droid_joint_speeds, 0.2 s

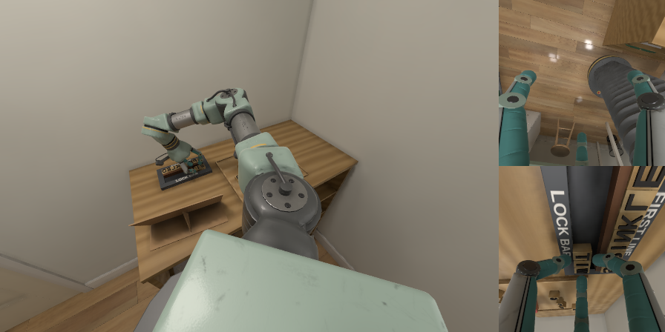R joints 94 65 -110 86 -135 111 -121, 437 -542 897, -21 -29 -93, 30 -93 22, 36, tips 0 -27 146, 23 14 147, -21 12 146. L joints 103 39 -82 115 -117 124 -55, 423 160 1088, 0 0 -100, 0 -100 0, 142, tips 0 82 147, 71 -41 147, -71 -41 147. Torso joints 371. Base. Head -74 43. Camera 49 -81 1411, 20 -70 -68, -96 -27 0

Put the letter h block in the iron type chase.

[0.12, 0.22, 0.06, 0.24, -0.04, 0.15, 0.30, 0.72, 0.000, -0.006, 0.004, 0.000, 0.000, 0.000, -0.011, 0.008, 0.005, 0.00, 0.00, 0.00, 0.00, 0.00, 0.00, 0.00, 0.00, 0.000, 0.000, 0.000, 0.000, 0.000, 0.000, 0.000, 0.000, 0.000, 0.000, 0.000, 0.000, 0.00, 0.00, 0.00]
